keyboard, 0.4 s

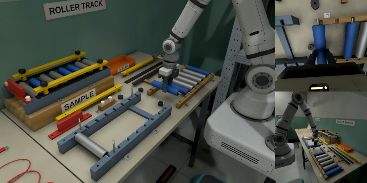R 160 544 921, 0 100 0, 62 0 78, 33. Base. Camera 622, 1 52 85, 100 -2 0

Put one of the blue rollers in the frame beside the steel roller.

> a56 r45 s66 x9
